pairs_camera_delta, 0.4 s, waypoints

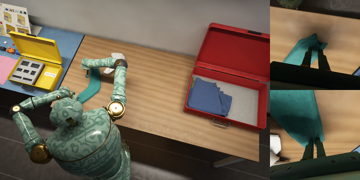R -356 -185 1694, 0 3 100, -100 6 0, 10. L -464 81 1565, 9 29 95, -93 -31 18, 19. Base. Camera 1457, -2 -44 -90

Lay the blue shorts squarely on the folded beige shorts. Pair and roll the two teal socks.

R: position x=-9 y=-1 z=-2 rotation rx=+0.1 ry=-0.1 rz=+0.0 grip=+18 | L: position x=-8 y=-3 z=+0 rotation rx=+0.1 ry=+0.0 rz=+0.0 grip=+8 | base forward=+0 left=+0 turn_left=+0.0
